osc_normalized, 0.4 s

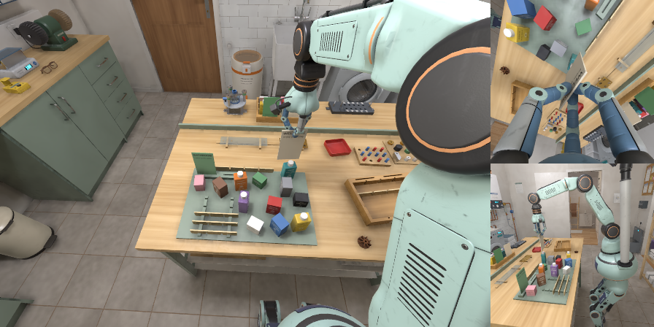R 506 81 272, -2 -3 -100, 100 7 -2, 0, tips 0 -9 147, 6 4 146, -6 4 146. Base. Camera 47 214 683, 62 3 -78, 5 -100 0

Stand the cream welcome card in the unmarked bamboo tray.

[-0.024, -0.598, -0.061, -0.029, -0.019, 0.050, 0.91, 0.000, 0.000, 0.000, 0.007, -0.002, 0.000, 0.000, -0.008, -0.001, 0.000, 0.000, 0.000]
